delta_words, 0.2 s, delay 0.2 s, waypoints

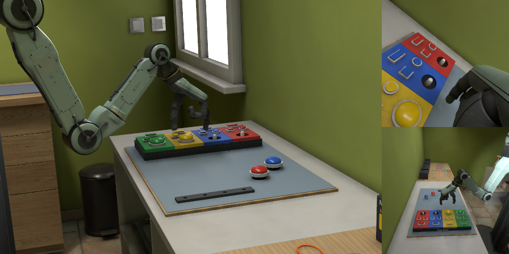R -25 454 1895, -10 99 -3, 96 10 26, 58, tips 20 4 149, 20 108 150, 8 52 89, -13 48 80. Base. Camera 572, -1 24 97, 100 5 0

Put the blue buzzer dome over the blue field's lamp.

R right 45 near 31 tipaway 0 open 1t500500500i500500500m500500500r500500500 B500500500
